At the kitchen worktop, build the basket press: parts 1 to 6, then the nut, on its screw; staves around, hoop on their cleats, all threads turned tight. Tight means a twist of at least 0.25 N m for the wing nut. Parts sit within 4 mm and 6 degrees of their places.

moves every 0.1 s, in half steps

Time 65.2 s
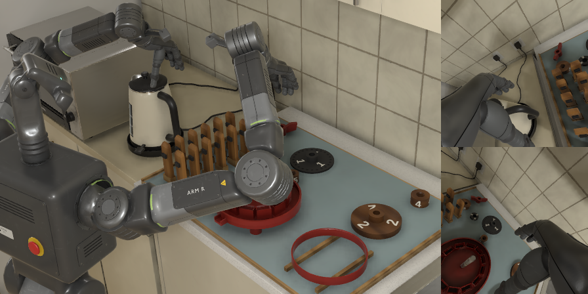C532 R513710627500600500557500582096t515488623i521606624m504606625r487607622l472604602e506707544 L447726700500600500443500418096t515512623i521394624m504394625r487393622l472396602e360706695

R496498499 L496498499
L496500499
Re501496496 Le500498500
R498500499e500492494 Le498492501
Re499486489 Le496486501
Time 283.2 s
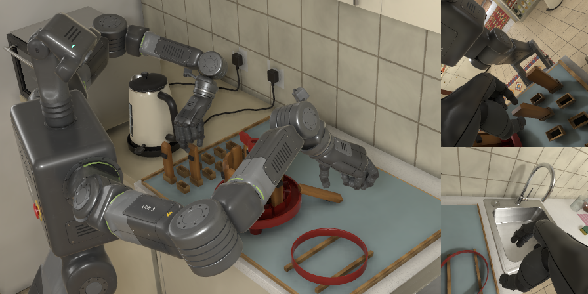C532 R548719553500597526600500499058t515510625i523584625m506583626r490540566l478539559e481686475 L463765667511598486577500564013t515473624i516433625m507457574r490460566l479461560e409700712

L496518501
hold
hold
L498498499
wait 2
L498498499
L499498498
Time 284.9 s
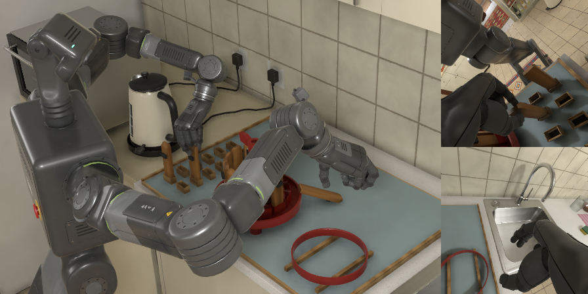C532 R548719553500597526600500499058t515510625i523584625m506583626r490540566l478539559e481686475 L463766667512598487577500564003t515466624i516439625m507457574r490460566l479461560e409701712

Lt499496500i500504500
Lt500496500i501505500
Lt500497499i500503499
Lt501492497i501508497m500500498r500500498l500500498
Lt502487495i502513495m500500497r500500497
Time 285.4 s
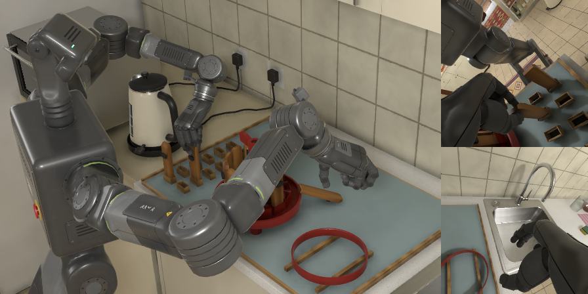C532 R548719553500597526600500499058t515510625i523584625m506583626r490540566l478539559e481686475 L463766667512598487577500564001t515465624i516441625m507457574r490460566l479461559e409701712

Lt501487495m500500497r500500497l501500497
L498496501t501486495i502513495m500500497r500500497
L498478501t501487496m500500497r500500497l501499497
L498456499m500500497r500500497e499478498
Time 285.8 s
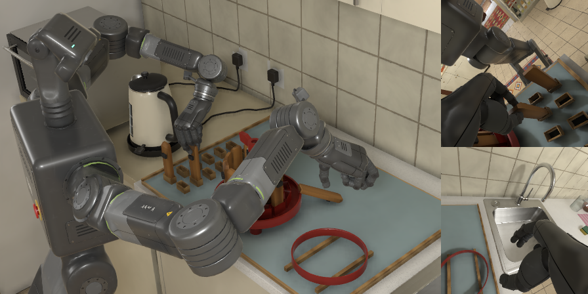C532 R548719553500597526600500499058t515510625i523584625m506583626r490540566l478539559e481686475 L463765667511598486577500564000t515464624i516442625m507457570r490460562l479461556e409700712

L499440498m500500497r500500497l500500498e497472497
L502432494m500500497r500499497l500500498e499472496
L511420484500492500500e502466492
L521408470500484500500m500500497r500499498l500499498
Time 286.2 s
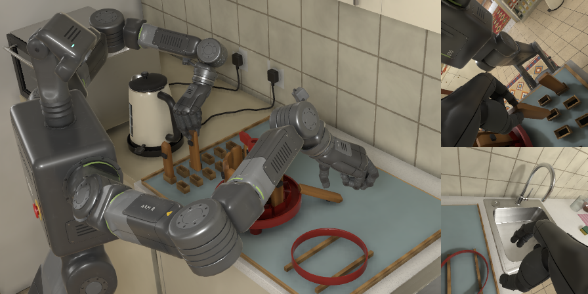C532 R548719553500597526600500499058t515510625i523584625m506583626r490540566l478539559e481686475 L464752666512598487576500565000t515464624i516442625m507456566r490459558l479460553e409694711

L533404455500474500500
L542408445500470500500
L548410439500466500500m500499498r499499499l500499499e530454473
L548414439500466500500e529448469
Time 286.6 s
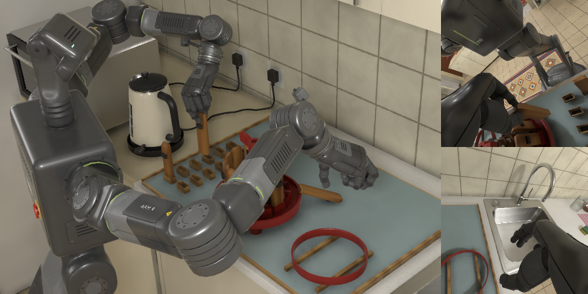C532 R548719553500597526600500499058t515510625i523584625m506583626r490540566l478539559e481686475 L472734656514598490562500579000t515464624i516442625m507456564r490458557l478459552e414686707

L549414437500464500500e530452467
L549418435500462500500r500499499e535472470
L550426431498462499500e542494474
L552436432499462498500
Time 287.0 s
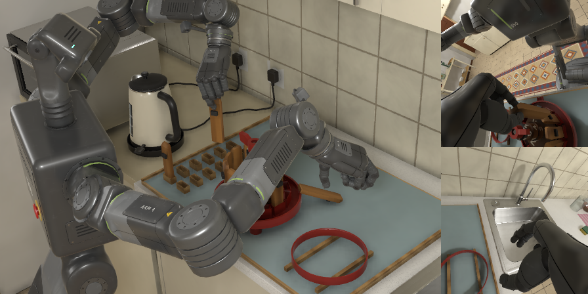C532 R548719553500597526600500499058t515510625i523584625m506583626r490540566l478539559e481686475 L483717643516599494540499592000t515464624i516442625m507455563r490457556l478458551e421680701

L554444432499460498500e541482466
L554452432501460498500e540478461
L552476432500460500500e535482462
L553504430498460499500e534482462
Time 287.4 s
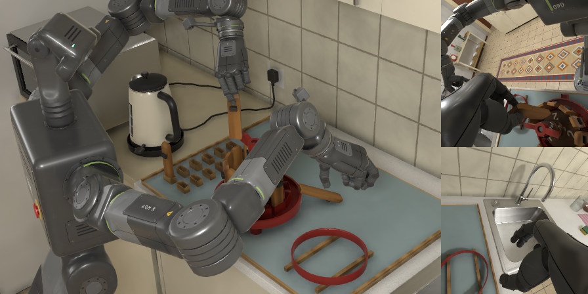C532 R548719553500597526600500499058t515510625i523584625m506583626r490540566l478539559e481686475 L494709629517599498514499599000t515464624i516442625m507455563r490457556l478458551e429676693

L551540435499462498500
L545568442501466498500
L536594454501472498500e531514479
L527604464501478498500e527520485
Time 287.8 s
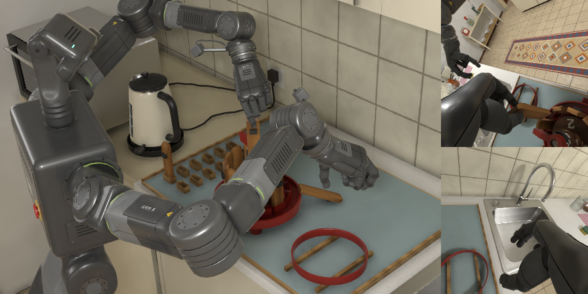C532 R548719553500597526600500499058t515510625i523584625m506583626r490540566l478539559e481686475 L504720617517599503490499599000t515464624i516442625m507455563r490457556l478458551e436676687

L517610478499486498500e522528494
L508608488498492499500
L501590496500496500500
L498568501
